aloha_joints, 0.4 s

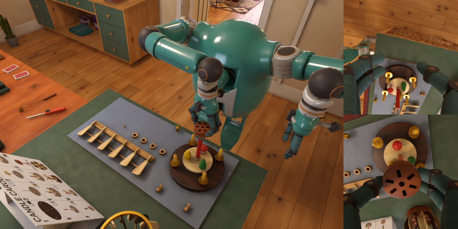R joints 117 23 -75 77 105 -92 2, 435 95 261, 0 1 -100, 21 98 1, 47, tips 0 -33 145, 12 32 146, -12 32 147. L joints 92 96 -57 110 -69 102 49, 392 365 306, 0 0 -100, 99 17 0, 50, tips 0 34 145, 12 -33 147, -12 -33 147. Torso joints 467. Base. Camera 946 321 850, -59 -41 -69, -58 81 0
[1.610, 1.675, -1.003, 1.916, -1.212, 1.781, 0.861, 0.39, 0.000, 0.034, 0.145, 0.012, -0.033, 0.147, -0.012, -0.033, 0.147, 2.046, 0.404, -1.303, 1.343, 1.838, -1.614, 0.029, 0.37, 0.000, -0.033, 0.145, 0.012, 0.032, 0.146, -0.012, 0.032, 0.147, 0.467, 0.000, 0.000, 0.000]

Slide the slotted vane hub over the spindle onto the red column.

[1.610, 1.675, -1.003, 1.915, -1.212, 1.781, 0.860, 0.40, 0.000, 0.034, 0.145, 0.012, -0.033, 0.147, -0.012, -0.033, 0.147, 2.034, 0.423, -1.317, 1.419, 1.787, -1.571, 0.078, 0.26, 0.000, -0.022, 0.143, 0.012, 0.023, 0.145, -0.012, 0.023, 0.145, 0.467, 0.000, 0.000, 0.000]
